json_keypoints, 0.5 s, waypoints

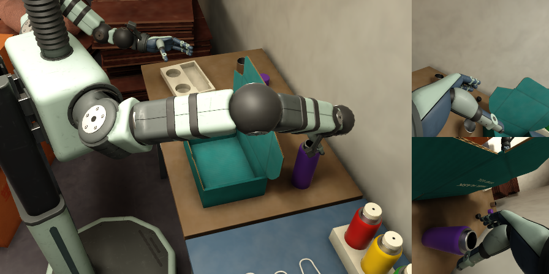R 575 -324 928, 31 -3 -95, 7 100 0, 81, tips 13 -10 103, 18 89 104, 3 90 105, -11 90 102. L 443 156 998, 9 -99 -15, -100 -9 -1, 81, tips 13 10 103, 18 -89 104, 3 -90 105, -11 -90 102. Base. Camera -81 -771 1673, 40 58 -71, 83 -56 1
{"right": {"points": [537.3, -321.4, 1042.0, 571.5, -374.7, 928.3, 578.3, -274.3, 927.9], "thumb": [12.5, -10.4, 103.3], "index": [17.7, 89.0, 104.3], "middle": [3.3, 89.6, 105.3], "ring": [-10.5, 89.9, 102.2]}, "left": {"points": [432.3, 273.8, 1015.3, 393.2, 151.0, 997.5, 493.4, 160.2, 998.1], "thumb": [12.6, 10.3, 103.3], "index": [17.7, -89.0, 104.3], "middle": [3.3, -89.5, 105.3], "ring": [-10.5, -90.1, 102.1]}, "base": [0.0, 0.0, 0.000]}

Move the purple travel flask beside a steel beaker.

{"right": {"points": [542.3, -323.1, 1001.1, 576.9, -373.5, 887.4, 583.3, -278.6, 887.0], "thumb": [12.7, -4.2, 103.9], "index": [17.7, 81.6, 105.0], "middle": [3.3, 82.6, 105.2], "ring": [-10.5, 82.5, 102.3]}, "left": {"points": [432.6, 273.5, 1015.3, 393.5, 150.7, 997.5, 493.6, 159.9, 998.1]}}
